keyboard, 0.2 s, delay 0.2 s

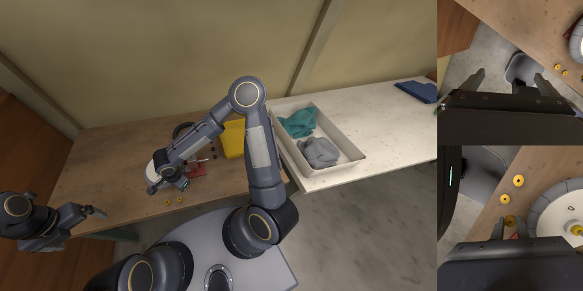R -170 627 235, 0 100 0, -83 0 56, 25. L -418 517 57, 0 100 0, 73 0 68, 110. Base. Camera 1508, 0 80 59, 100 0 0

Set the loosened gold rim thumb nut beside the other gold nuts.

R> d13 f29 s6 e11 x24
